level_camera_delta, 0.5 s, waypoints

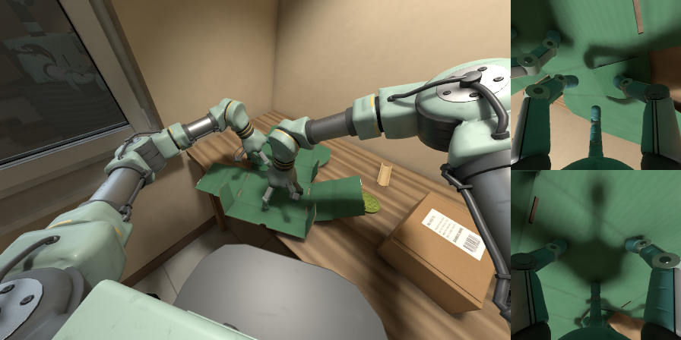R 77 478 357, -1 100 0, -97 -1 25, 96, tips 0 -56 147, 49 27 147, -48 27 147. L 51 448 506, 53 85 0, -82 51 24, 59, tips 0 37 147, 33 -19 146, -33 -19 147. Base. Camera 495, 0 70 71, 100 0 0

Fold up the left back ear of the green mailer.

R500500501500500500498t500501500i498501501m503501500 L500452509502506496501t500501500i500500500m500500500 B500500500
